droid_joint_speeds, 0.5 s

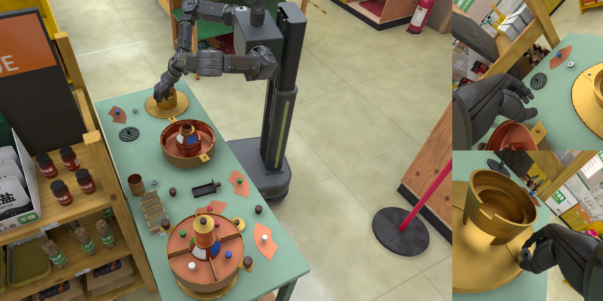R joints 86 47 -117 119 29 -58 88, 481 -139 31, 1 -1 -100, 98 18 1, 9, tips 7 24 105, 18 53 106, 5 38 58, -8 34 52, -18 35 47. L joints 121 32 -129 120 63 -65 107, 507 120 174, 0 0 -100, -98 -20 0, 16, tips 13 -25 105, 20 -54 105, 5 -53 105, -9 -34 56, -18 -33 50. Torso joints 666. Base. Camera 453 1388 1170, -13 -66 -74, -98 18 1

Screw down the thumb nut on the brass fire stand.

[0.00, 0.00, 0.00, 0.00, 0.00, 0.00, 0.00, 0.84, 0.001, -0.029, 0.005, -0.007, 0.028, 0.006, 0.000, 0.000, 0.000, 0.000, 0.000, 0.000, 0.000, 0.000, 0.000, 0.00, 0.00, 0.00, 0.00, 0.00, 0.00, 0.00, 0.80, 0.000, 0.000, 0.000, 0.000, 0.000, 0.000, 0.000, 0.000, 0.000, 0.000, 0.000, 0.000, 0.000, 0.000, 0.000, 0.000, 0.000, 0.000, 0.000]
